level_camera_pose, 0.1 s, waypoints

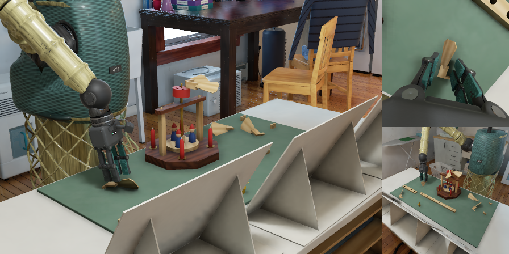R -222 642 1410, 19 98 -6, -46 4 -88, 37. Base. Camera 702, -1 34 94, 100 2 0
R444660603519598494454504412037 B500500500

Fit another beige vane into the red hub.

R445666602519598494454504412037
